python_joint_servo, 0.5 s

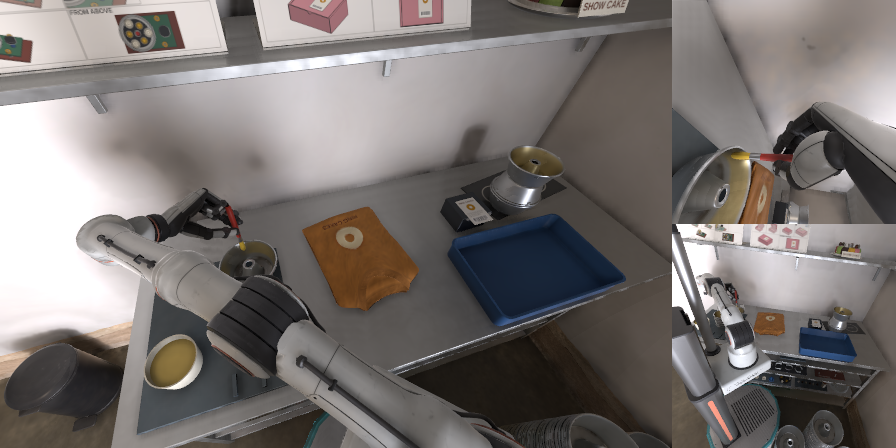R joints -86 63 44 -94 102 18, 332 682 1032, 49 -57 -66, 81 58 10, 7, tips 21 51 175, 34 79 177, 9 79 180, -14 61 79, -31 59 72. Torso joints 583. Base. Head 26 50. Camera 9 194 1645, 58 28 -77, 44 -90 0
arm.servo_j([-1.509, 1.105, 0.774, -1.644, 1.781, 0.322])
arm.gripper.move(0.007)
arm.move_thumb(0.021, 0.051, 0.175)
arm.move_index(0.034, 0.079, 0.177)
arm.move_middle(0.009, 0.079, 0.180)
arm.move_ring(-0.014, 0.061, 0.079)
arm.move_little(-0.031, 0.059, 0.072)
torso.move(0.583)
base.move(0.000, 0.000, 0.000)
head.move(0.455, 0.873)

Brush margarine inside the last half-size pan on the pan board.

arm.servo_j([-1.606, 1.288, 0.441, -1.727, 1.984, 0.137])
arm.gripper.move(0.000)
arm.move_thumb(0.025, 0.069, 0.169)
arm.move_index(0.031, 0.066, 0.172)
arm.move_middle(0.008, 0.072, 0.176)
arm.move_ring(-0.015, 0.061, 0.079)
arm.move_little(-0.030, 0.059, 0.073)
